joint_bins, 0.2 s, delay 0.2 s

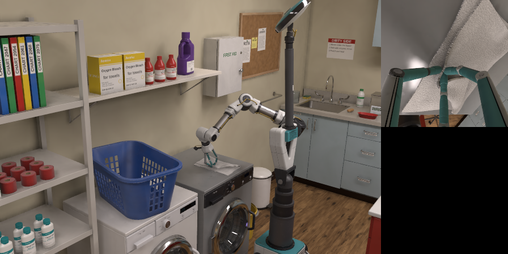R joints 125 -22 -124 83 127 -79 173, 498 135 884, 1 -41 -91, 1 -91 41, 1, tips 0 -12 198, 4 2 199, -4 1 199. Torso joints 290. Base. Camera -1052 2261 1971, 61 -74 -29, -77 -64 1

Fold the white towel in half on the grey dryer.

134 129 130 130 130 127 128 10 128 128 128 128 128 128 128 128 128 120 128 128 128
